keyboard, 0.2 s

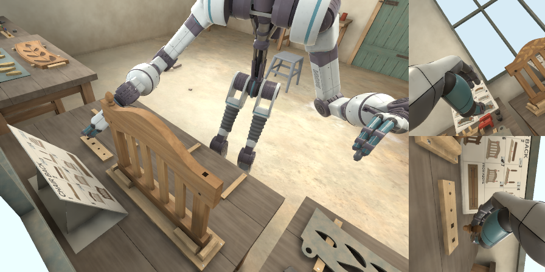R -477 665 780, -74 65 16, -21 0 -98, 17, tips 21 38 153, 34 74 154, 9 77 154. L 476 402 445, -59 63 -51, 50 77 39, 51, tips 21 -22 153, 33 -94 154, 9 -94 155. Base. Camera 1465, 5 65 76, 100 -7 0

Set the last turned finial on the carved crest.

R> d4 r18 s2 q1 x15 L> x1
